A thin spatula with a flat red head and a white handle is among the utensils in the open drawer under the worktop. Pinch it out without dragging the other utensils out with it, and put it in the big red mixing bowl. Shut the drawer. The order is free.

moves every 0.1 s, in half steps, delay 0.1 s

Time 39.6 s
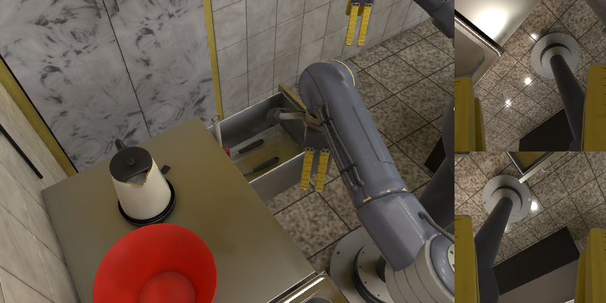C553 R581679481500600500519500598110e603653558 L539688377500600500519500598110e563640295

hold
R496502500500502500500
R488506499500508500500
R472514497500516500500
R453524495500526500500
R441530494500532500500
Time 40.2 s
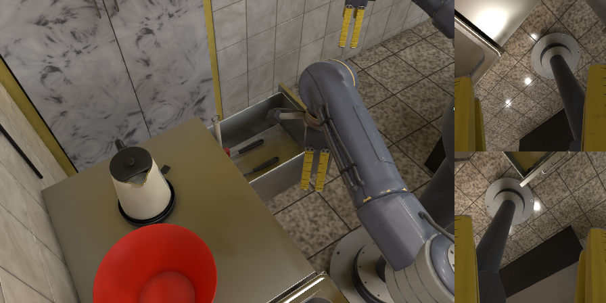C553 R576681481500600500528500596110e601654557 L539688377500600500519500598110e563640295

R435532494500536500500
R431532493500538502500
R431534493500538502500
R431534493500538502500e466530479
R429534493500538502500e466532477
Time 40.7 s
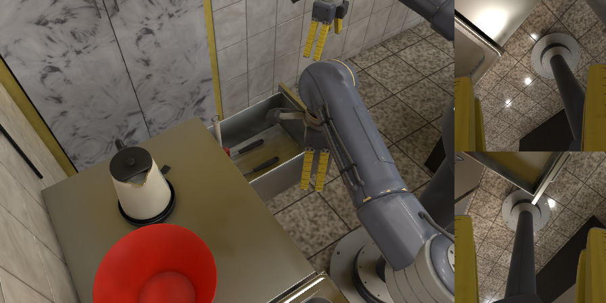C553 R558690479501600500559500581110e594660553 L539688377500600500519500598110e563640295

R429534493500540502500
R431534493500540502500
R431534493500538502500
R431534493500538502500
R431534493500538502500
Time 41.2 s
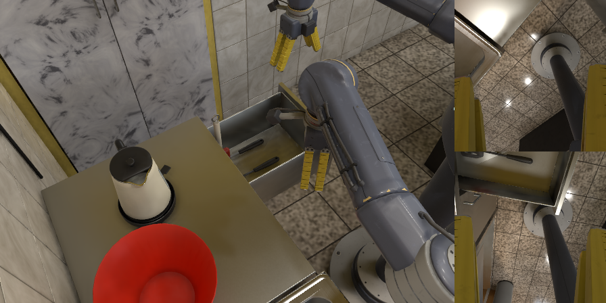C553 R539699477501600500584499555110e585667546 L539688377500600500519500598110e563640295

R431534493500538502500e469530469
R429534493500538502500e471524469
R429534493500538502500e473514469
R431532493500538502500
R431534493500540502500
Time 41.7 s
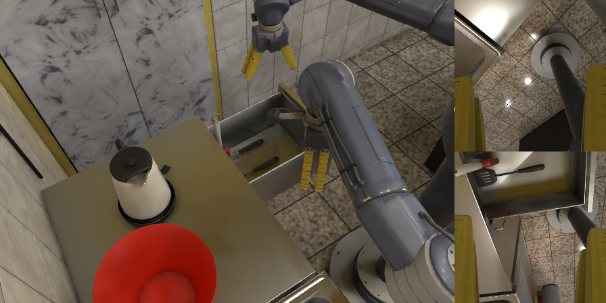C553 R521708475501600500598499521110e577672537 L539688377500600500519500598110e563640295

R431534493500540502500
R429532493500538504500
R431534493502538504500
R431534493502538502500e473510452
R429534493500538502500e473510448
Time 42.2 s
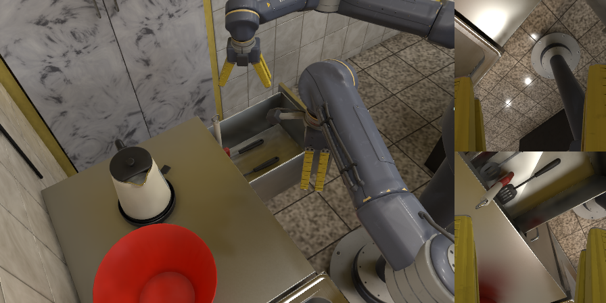C553 R502718473501600500599499485110e569678526 L539688377500600500519500598110e563640295

R429534493500538502500
R431544493500540502500
R431552491500540504500
R437564492500534504500e478526438
R449576495500526504500
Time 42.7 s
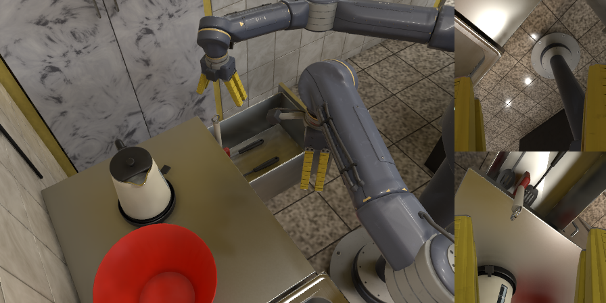C553 R484730471501600500587499451110e561682509 L539688377500600500519500598110e563640295

R470568497500516502500
R486548499
R496526498
hold
hold
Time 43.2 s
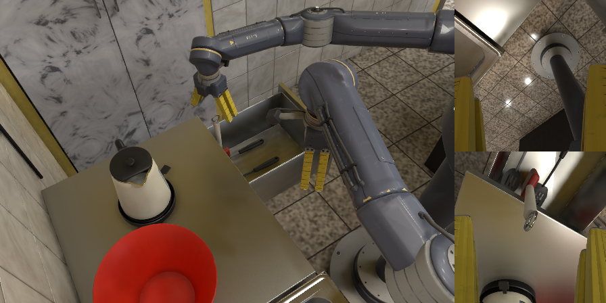C553 R478743470501600500582499442110e558689500 L539688377500600500519500598110e563640295

R500502500500500502460
R502516500500500502460
R504534500500500500460
R504556498
R502572498500500500460
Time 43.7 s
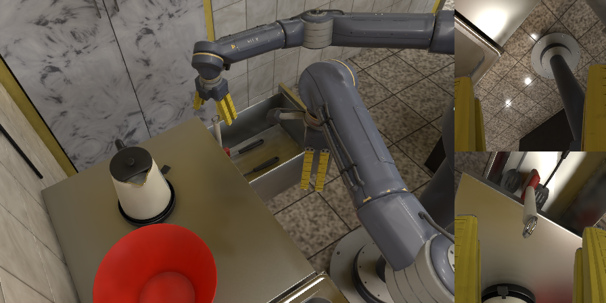C553 R478748470500600500582500442097e559692501 L539688377500600500519500598110e563640295

R502580498500500500460
R500574500500500500464
R500560500
R500542500
R500520500
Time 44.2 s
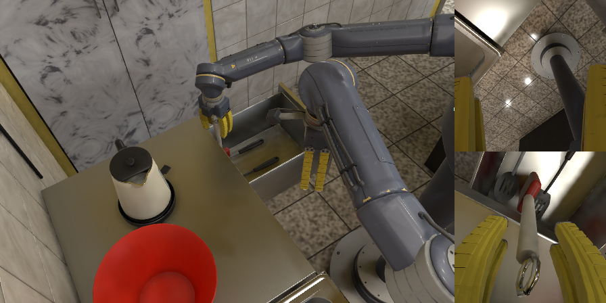C553 R479767470500600500582499442045e560702498 L539688377500600500519500598110e563640295

hold
R500500500
R500500500500500500460
R500500500500500500460
R500500500500500500460
hold
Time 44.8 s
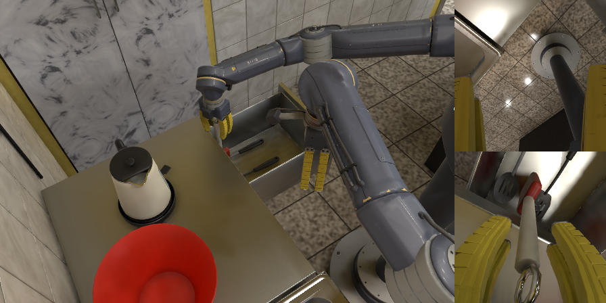C553 R479768470500600500582500442044e560704498 L539688377500600500519500598110e563640295

hold
R500500500500500500461
hold
hold
hold
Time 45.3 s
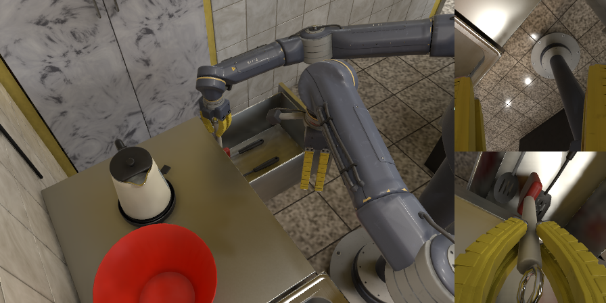C553 R479768470500600500582500442005e560704498 L539688377500600500519500598110e563640295

hold
hold
hold
R509492505
R521482512
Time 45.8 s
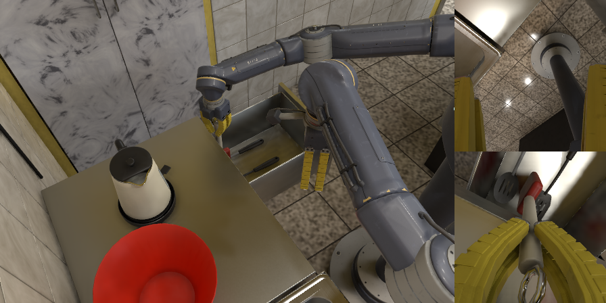C553 R479768470500600500582500442004e560704498 L539688377500600500519500598110e563640295

R536468523e520500564
R547454528500498500500
R545434528498492500500
R538414522498484500500
R526400516498478500500
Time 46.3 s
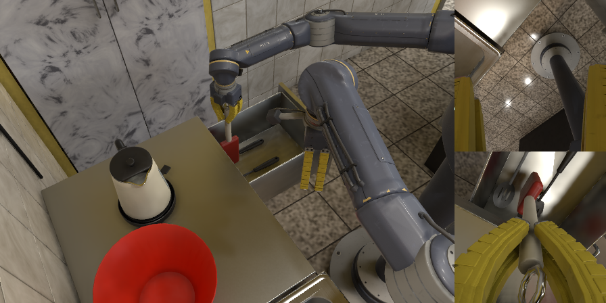C553 R489756476498600500584501446004e566701515 L539688377500600500519500598110e563640295

R515392513496472502500
R511390511496470502500e506434523
R511390511496470502500e506434518
R509388511498470502500e508428515
R509388511498470502500
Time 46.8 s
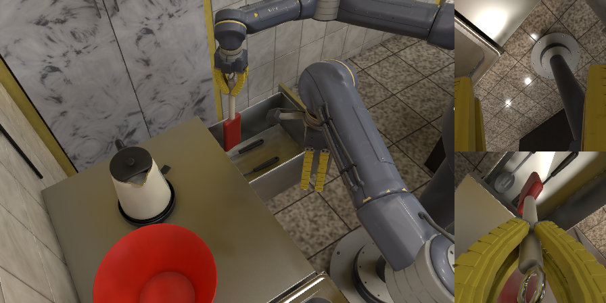C553 R493727480496600496595503469004e569684525 L539688377500600500519500598110e563640295

R509390511496472502500
R509390511496472504500
R509390507496470504500
R508390499497468506500
R509394485497466508500e509440493
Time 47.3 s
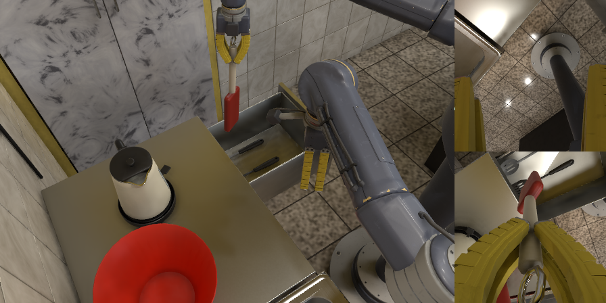C553 R496697482494599492600506497004e572664527 L539688377500600500519500598110e563640295

R511400473497466512500
R510414459497466514500
R509426445496466519500
R507444431494468521500
R506458421494470521500
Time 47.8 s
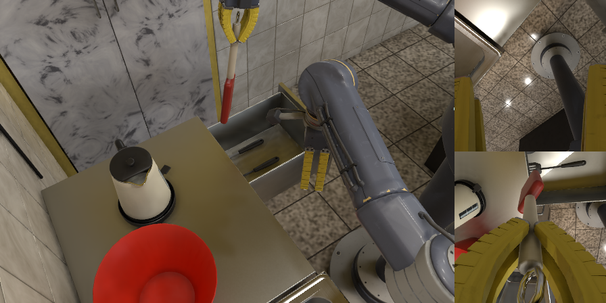C553 R498673472484598486594520528004e574650525 L539688377500600500519500598110e563640295

R504468415494470521500e486510481
R501474411492470523500
R499480412492470523500
R498480414492470523500
R492482416492470523500
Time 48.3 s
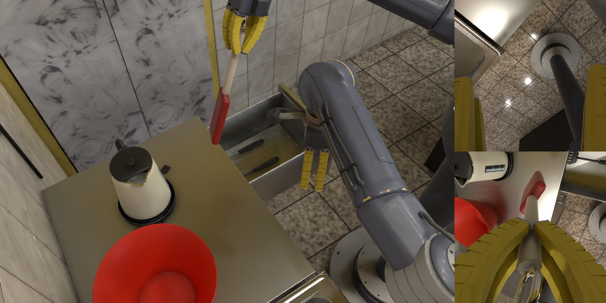C553 R499666448470592474576540551004e570652520 L539688377500600500519500598110e563640295

R488484419492470523500
R484484419494470523500e476524464
R482486417494470525500
R478498418492470525500
R476504416492470523500
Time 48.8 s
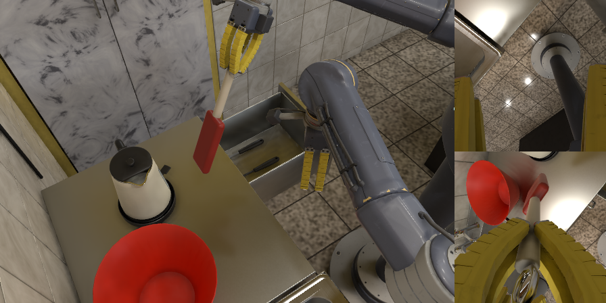C553 R495662426461582459549556567003e565656510 L539688377500600500519500598110e563640295

R471514412492470523500
R467522409492470525500
R463532409492470525500e474558442
R461536409492472523500
R459536412494474523500
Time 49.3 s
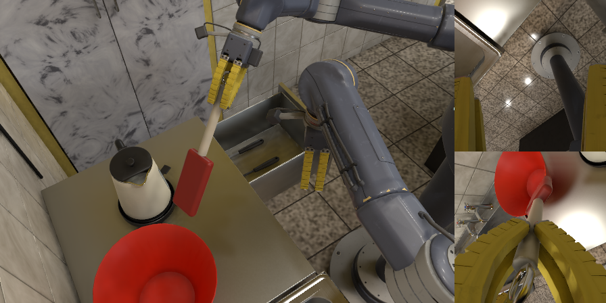C553 R487667402459571443516567572003e558666496 L539688377500600500519500598110e563640295

R462530421494478521500
R472522444495484515500
R481514468497490508500
R491506487498496504500
hold
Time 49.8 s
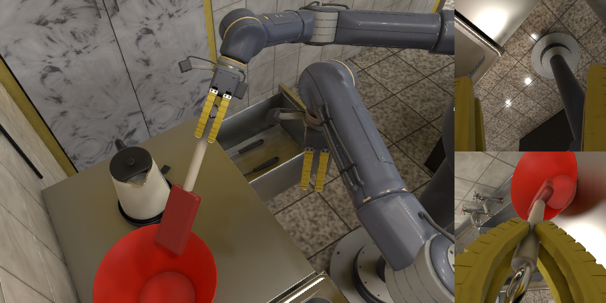C553 R479674386460564434496571571003e555674482 L539688377500600500519500598110e563640295

R500498500498500502500
hold
hold
R496514496
R491530489
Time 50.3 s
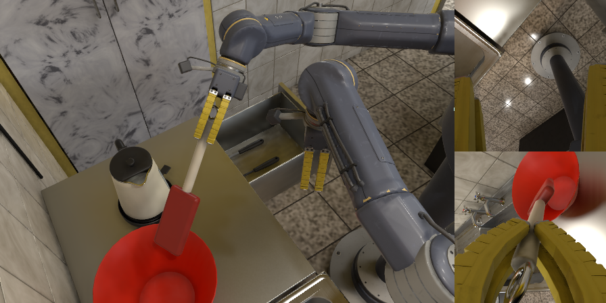C553 R479674386460563433495571570003e555675482 L539688377500600500519500598110e563640295

R486554477
R481576468e497550468
R474588464e498558460
R472594461e500556458
R474594460e502552456
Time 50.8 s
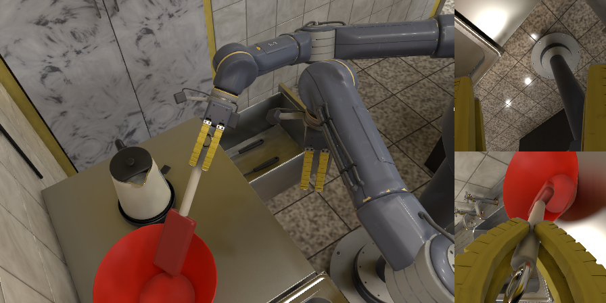C553 R474692378460563433495571570003e554685475 L539688377500600500519500598110e563640295

R474596460e503550453
R476592464e505546453
R479588468e508542455
R484578475e508538461
R486568481
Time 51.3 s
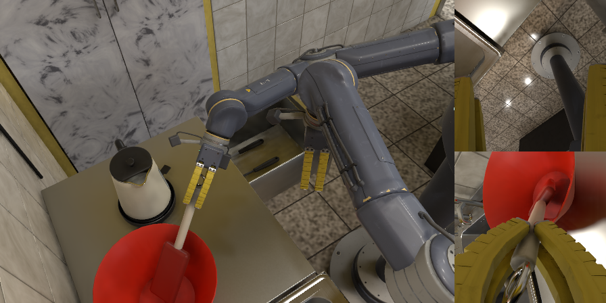C553 R467717368460563433495571570003e556697463 L539688377500600500519500598110e563640295

R491550489
R495536494
R500518496
R500506498
hold
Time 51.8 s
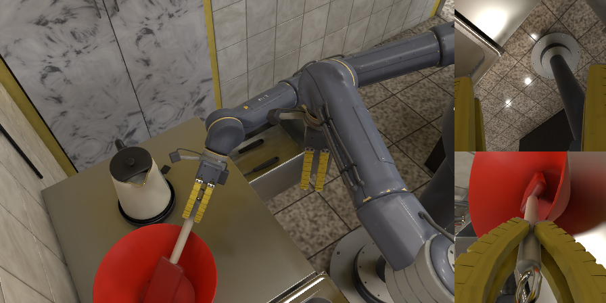C553 R466727366460562433495571570003e557703458 L539688377500600500519500598110e563640295

hold
R500500500502500500524
hold
hold
hold
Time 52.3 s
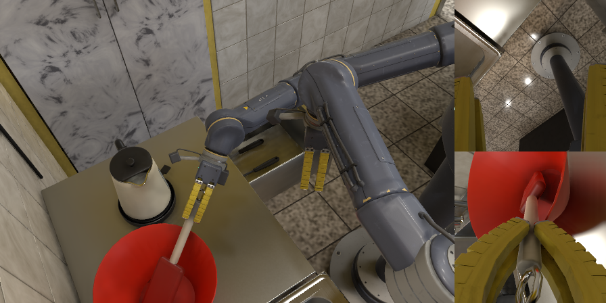C553 R466727366460563434495571570003e557703457 L539688377500600500519500598110e563640295

hold
hold
hold
hold
R502498502500500500540
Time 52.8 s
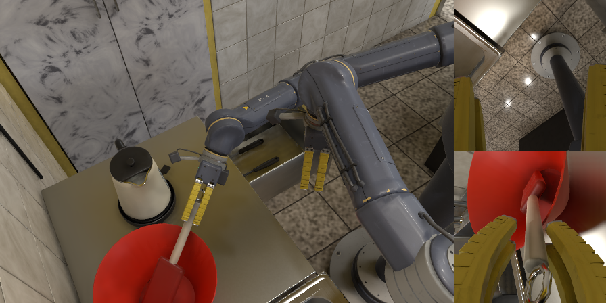C553 R466727366460563434495571571032e557703457 L539688377500600500519500598110e563640295

R507492509500500500540
R512484519500500500540
R522466538500500500540
R532450555500500500540
R541442570500498498528
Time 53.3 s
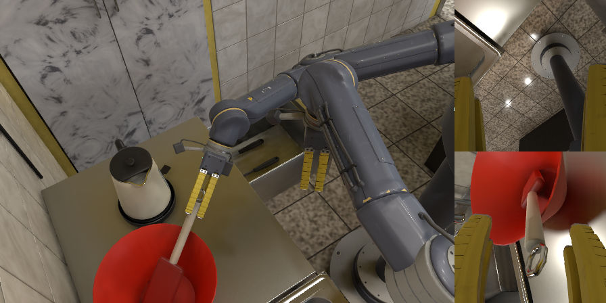C553 R469722372459563434495571571088e556703465 L539688377500600500519500598110e563640295

R550446577502496498500e503494596
R556464583506494499500
R561486586512492499500
R563512586518488498500
R566536582520484498500
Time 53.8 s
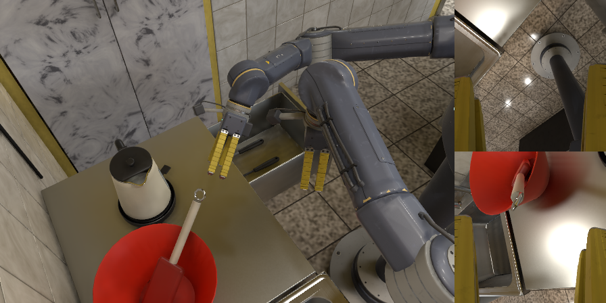C553 R484713394461567437492566575110e558701491 L539688377500600500519500598110e563640295

R566546578522484498500
R564548578524484498500e525500574
R564548578524484498500
R564550580522484498500
R566548580522486498500
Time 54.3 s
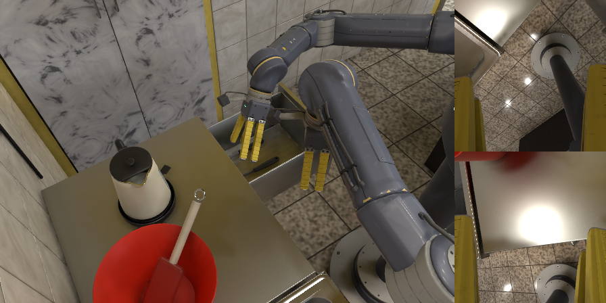C553 R501725415469579447481550585110e565701513 L539688377500600500519500598110e563640295

R566548580522486498500
R566546578522486498500
R568546578520488498500e540498562
R570544576518488498500e542502560
R570544576518488496500e546500560
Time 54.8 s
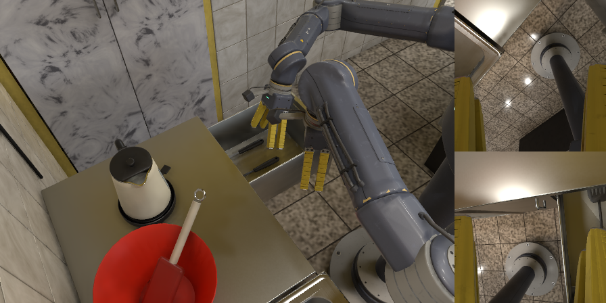C553 R519737436475588459471533590110e575700532 L539688377500600500519500598110e563640295

R570544576516490496500
R572544573516490498500
R574544573514492499500
R575542571512492499500
R575540571512492499500
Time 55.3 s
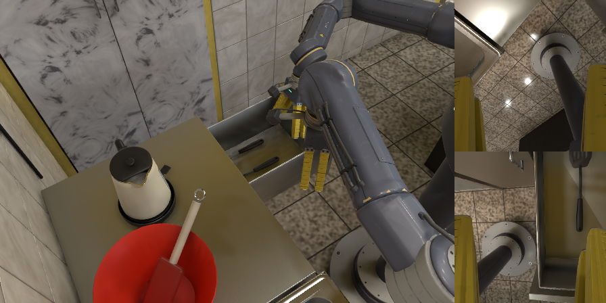C553 R539749456478593470463521591110e589700549 L539688377500600500519500598110e563640295

R575540571510494497500
R575540569508496497500
R577538569508496499500
R579536569508496499500
R579540567508496497500
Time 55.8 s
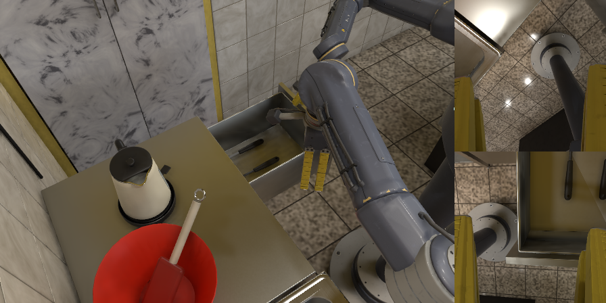C553 R559760475479595476459514590110e609700564 L539688377500600500519500598110e563640295

R577542567508496499500
R575546565508494499500
R570556559508494499500
R559572552508494499500
R544588540510494499500
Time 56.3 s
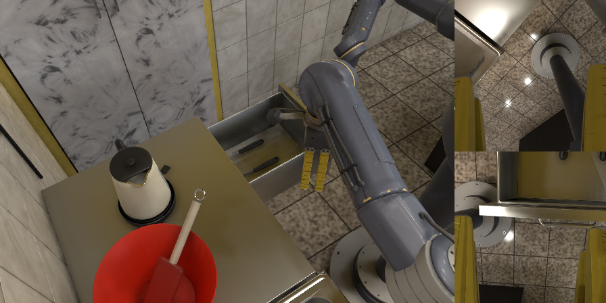C553 R579773492481596482455508589110e633700575 L539688377500600500519500598110e563640295

R531598527510496499500
R514596515510496499500
R505588506508496499500
R500564500506496499500
R498540500504498502500
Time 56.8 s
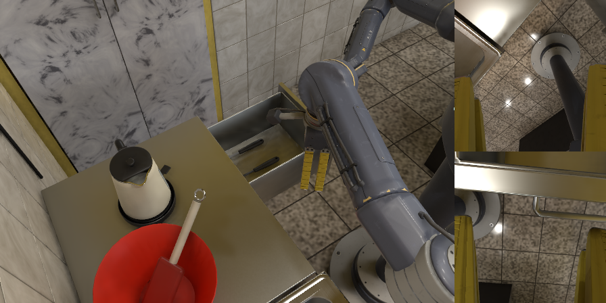C553 R585798497482598488450501587110e637709574 L539688377500600500519500598110e563640295

R498518500
hold
hold
R491498495
R481500490
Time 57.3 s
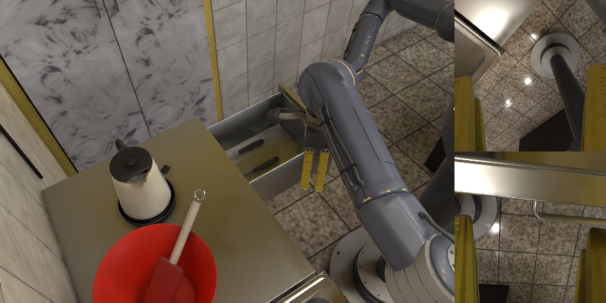C553 R584801497482598490450500587110e636712573 L539688377500600500519500598110e563640295

R468500481
R457500474498500502500
R445500467496500504500
R430502461495500509500e441508474
R417502452495500513500e431506469
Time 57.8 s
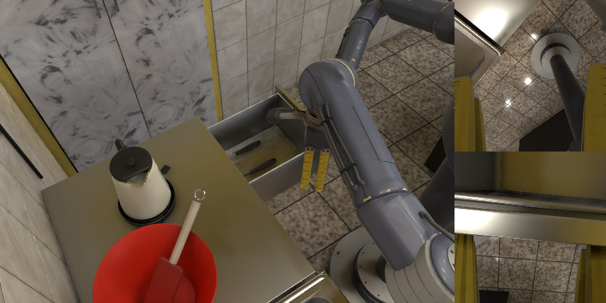C553 R573802491480597488450500586110e628715569 L539688377500600500519500598110e563640295

R411500449493500513500e426500463
R408500447493500513500e430506461
R408500447493500513500e440516460
R409500449493500513500
R409502449493500515500e444512457
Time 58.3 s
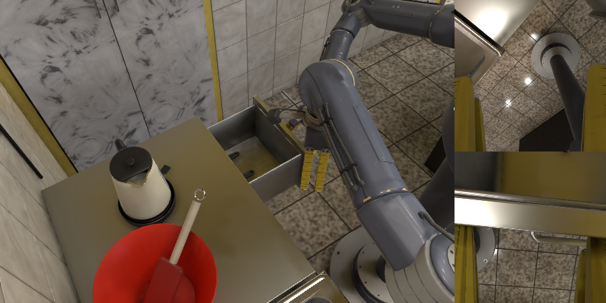C553 R549802477469593482450500586110e609717559 L539688377500600500519500598110e563640295

R409502449493500515500e441502454
R411500449493500513500e445508453
R411500449493500513500
R408500447491500513500
R408502447491500513500
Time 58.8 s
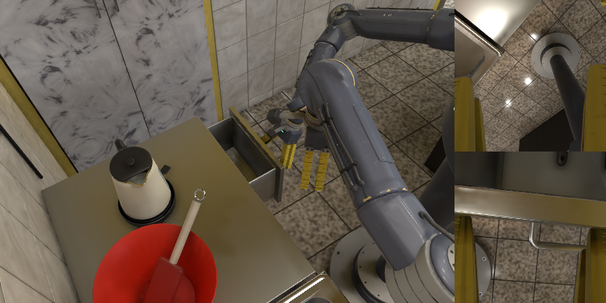C553 R525803463459588476449500586110e594720546 L539688377500600500519500598110e563640295

R411502449493500513500e454512442
R413502450493500513500e450500441
R413500450493500513500
R423500455495500513500
R438500464497500510500
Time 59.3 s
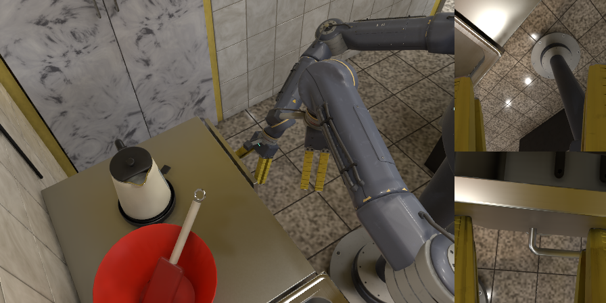C553 R501803449449581470449501586110e582723530 L539688377500600500519500598110e563640295

R457500476497500506500
R472500485498500504500
R485500491
R489500493
R489500493
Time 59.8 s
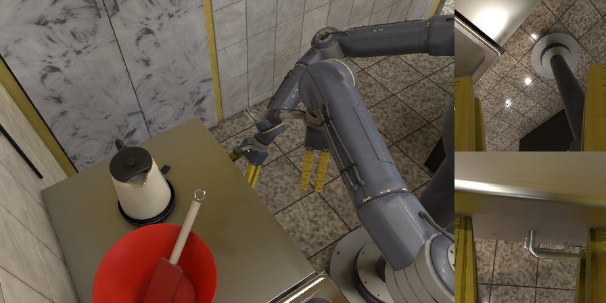C553 R492803443446578469450500586110e578725522 L539688377500600500519500598110e563640295

R491500495e491492491
R491500495e489486493
R489500495e487486491
Re491490491
hold
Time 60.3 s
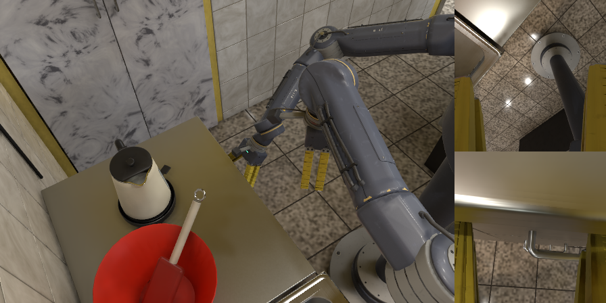C553 R491803443446578469450500586110e576723521 L539688377500600500519500598110e563640295

hold
R500496500
R515490509502500496500
R540480522505500491500
R562474538507500489500
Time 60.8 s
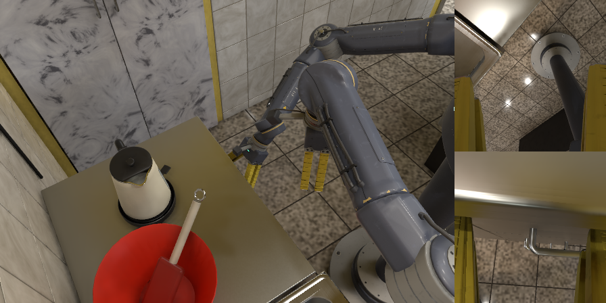C553 R493802444447579469449500586110e576722522 L539688377500600500519500598110e563640295

R570474541507500487500
R570474541507500487500 L500500500
R555480529505500489500
R534488519503500492500
R517496508
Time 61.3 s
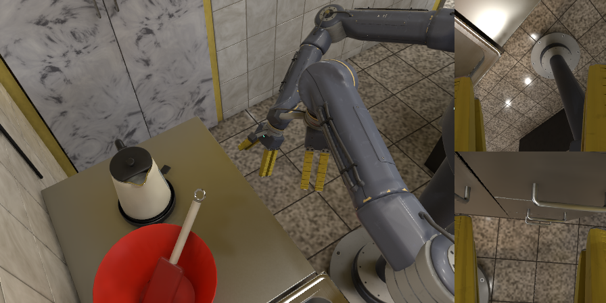C553 R509795453454585474450500587110e580713535 L539688377500600500519500598110e563640295

R506498503
hold
hold
hold
hold
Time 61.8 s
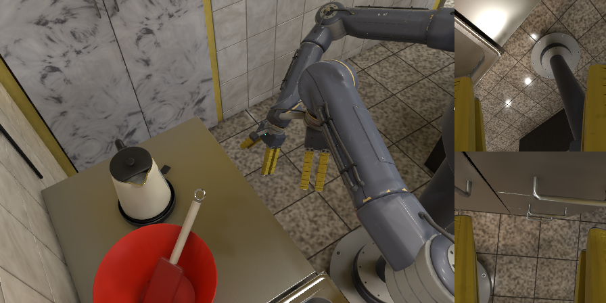C553 R510795454455586474450500586110e581711536 L539688377500600500519500598110e563640295

hold
hold
hold
hold
hold
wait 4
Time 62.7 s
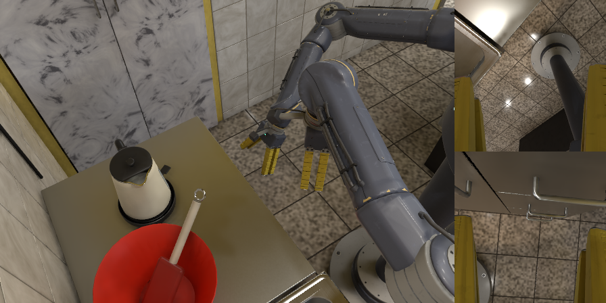C553 R510795454456586474450500586110e581711536 L539688377500600500519500598110e563640295

hold
hold
hold
hold
hold
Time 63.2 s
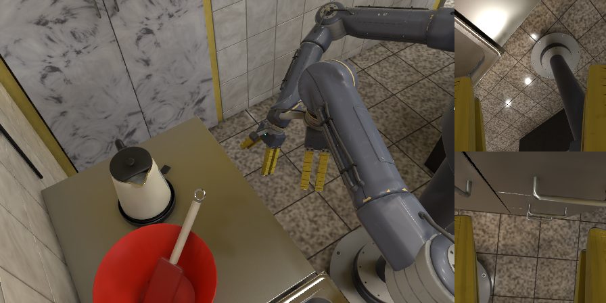C553 R510795454456586474450500586110e581711536 L539688377500600500519500598110e563640295

done
